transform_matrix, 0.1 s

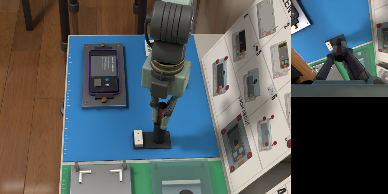R 877 157 85, 0 0 -100, 34 94 0, 9. Camera 1552 74 851, -69 5 -72, 2 100 5
matrix: -0.941 0.338 0.001 0.877 0.338 0.941 -0.004 0.157 -0.002 -0.003 -1.000 0.085; gripper: 0.009

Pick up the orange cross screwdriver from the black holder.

matrix: -0.941 0.337 0.002 0.877 0.337 0.941 -0.002 0.158 -0.003 -0.001 -1.000 0.085; gripper: 0.000
